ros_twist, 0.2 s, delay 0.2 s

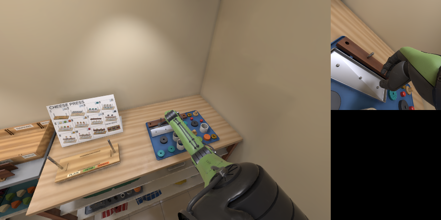R 596 -467 973, 3 -25 -97, 90 -41 14, 14, tips 15 32 125, 24 61 126, 7 61 126, -10 40 67. Base. Head -38 41. Camera 117 -52 1644, 59 -46 -66, -61 -79 0

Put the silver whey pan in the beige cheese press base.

twist: {linear: {x: 0.004, y: 0.008, z: -0.059}, angular: {x: 0.01, y: 0.07, z: 0.08}}
gripper: {position: 0.013}
thumb: {thumb_x: 0.000, thumb_y: 0.000, thumb_z: 0.000}
index: {index_x: 0.000, index_y: 0.000, index_z: 0.000}
middle: {middle_x: 0.000, middle_y: 0.005, middle_z: 0.001}
ring: {ring_x: 0.000, ring_y: 0.000, ring_z: 0.000}
cmd_vel: {linear: {x: 0.000, y: 0.000}, angular: {z: 0.00}}
head: {pan: 0.00, tilt: 0.00}
